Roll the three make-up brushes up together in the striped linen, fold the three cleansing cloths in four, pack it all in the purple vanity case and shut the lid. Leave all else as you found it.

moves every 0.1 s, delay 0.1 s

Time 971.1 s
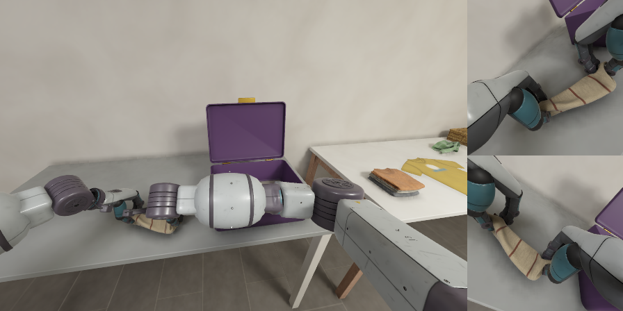C530 R450633357496600501488499599000t519552650i530568653m506568652e571581332 L407633361503600499483500401012t522454651i530423653m506422653e343560237 E492530

R500492500m500496498 L499493500t500497500i500503500m500502500
R500494500500499500500 L500494500500499500500t501495498i500504499m500503499
R500496500 L501495500t501493498i500506499m500503499
R500497500 L501497500i500505499m500503500
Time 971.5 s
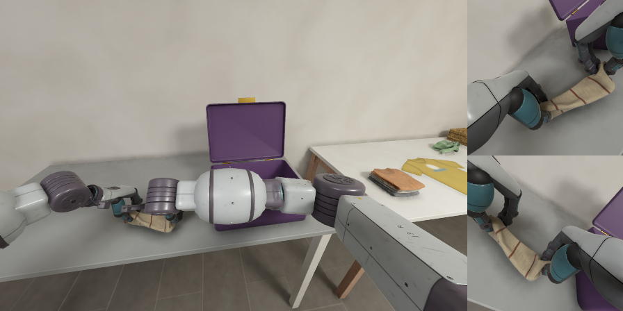C530 R450630357496600501487499599000t519552650i530568653m506568652e572578333 L407630360503600499484500401010t522454651i530424653m506424653e343559237 E492530

Lt500495499i500504499
Lt500495499i500504499m500503500
Lt500495499i500504499m500503499
Lt500494498i500505499m500503499
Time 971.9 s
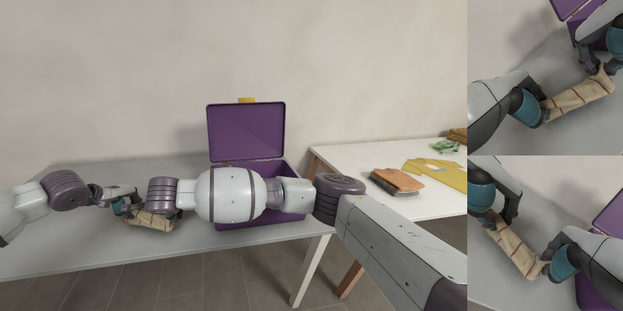C530 R450629357496600501487499599000t519552650i530568653m506567652e572578333 L407629361503600500484500401000t523448650i530429653m506427653e343559237 E492530

Lt500493497i500506498m500503499
Lt500491497i500507498m500503499
Lt501491497i500508498
Lt501490496i500509497
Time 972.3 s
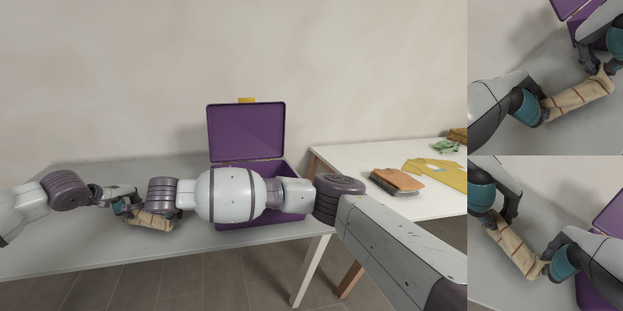C530 R450629357496600501487499599000t519552650i530568653m506567652e572578333 L407629361503600499484500401000t522447650i530429653m506431652e343559237 E492530

Lt501489496i499510497m500502500
Lt502488495i499511496m500503499
Lt502487495
Lt502486494i500513495m500503499
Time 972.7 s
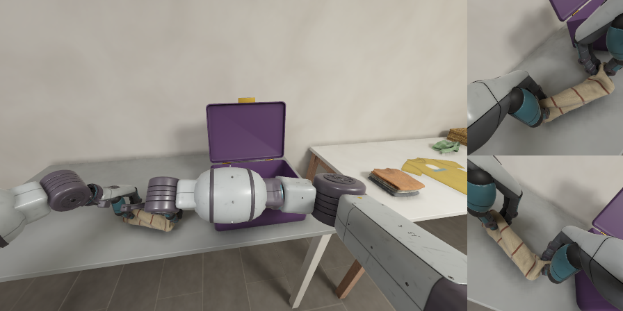C530 R450629357496600501487499599000t519552650i530568653m506567652e572578333 L407629361503600499484500401000t522446650i530429654m506433652e343559237 E492530

Lt502485494
R500495500 L500494500t502484494i499514495
R501488501 L500487500i499514495m501503499
R501479501 L501479499
R503474501501499500500 L502475499501499500500t502484494m501504499e499489500
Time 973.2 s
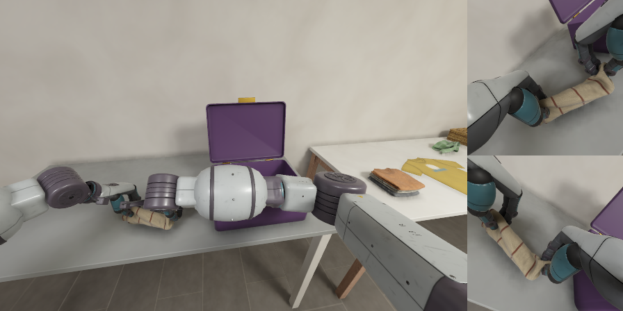C530 R450626358496600501487499599000t519552650i530568653m506567652e572577333 L407625361503600500484500401000t522446650i530428654m506433652e342558236 E492530

R503472501 L503473501i499515494
R504473502e503483504 L504473501t502483493
R505475503500499499500 L506475502500499500500i499516494m500505498
R506475504501499499500 L506475502501499500500
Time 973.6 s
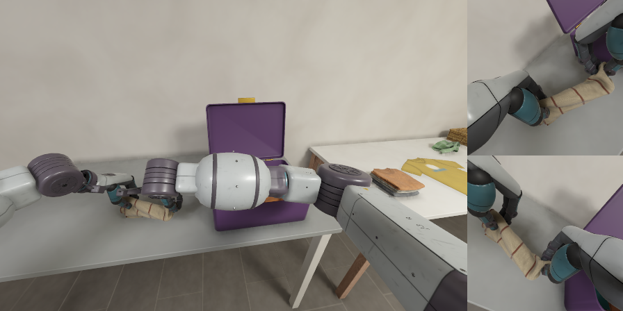C530 R451614358496600502486498599000t519552650i530568653m506567652e573572335 L408614361503600501485501401000t522446651i529428654m506433653e342554236 E492530

R509476505501499500500 L509475503
R512475506502499500500 L511475504502499500500
R515476508502499500500e515484501 L515476506
R517476509502499500500 L517477507502499500500
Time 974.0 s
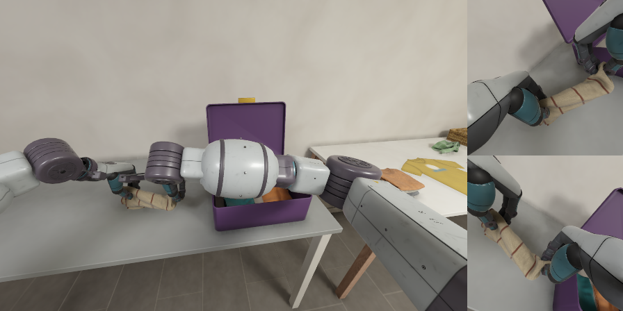C530 R456604361497600504484495599000t519552650i530568653m506567652e576566336 L413604363503600503487503401000t522446651i529428654m506433653e342552239 E492530

R519478510501499500500 L519478509502499500500
R520482510501499500500 L520482508501499500500
R521486511502499500500 L520486509501499500500
R520490511 L520490509502499500500e507497517
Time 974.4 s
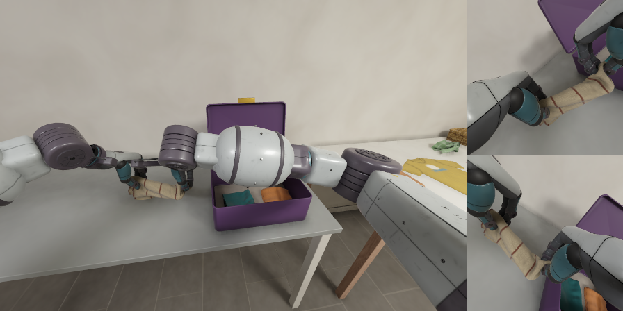C530 R463595365496600506483493598000t519552650i530568653m506567652e584561335 L420595366503600505488505401000t522446651i529428654m506433653e345551245 E492530

R521493511501499500500 L520493509502499500500e508497518
R521495511502499500500 L521494509502499500500e508499518
R522496512502499500500e523495494 L522496510502499500500e509502519
R523496512502499500500e523494493 L524496511502499500500e510502520
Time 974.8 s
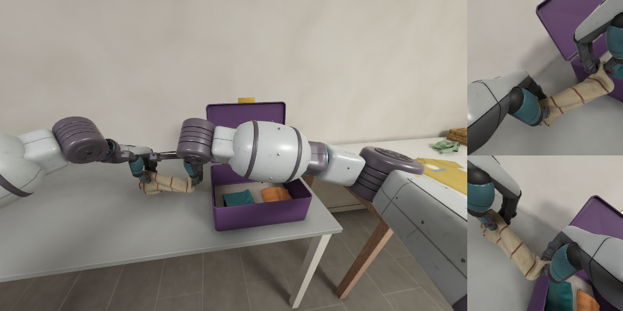C530 R472592370496600509481491598000t519552650i530568653m506567652e593559334 L429592370503600508490508401000t522446651i529428654m506433653e348550253 E492530

R524495513502499500500 L524496511502499500500e512501522
R525497513501499500500 L524497511502499500500e512502521
R525497513501499500500 L525496512502499500500e513502522
R526496514502499500500 L526496512502499500500e514500523
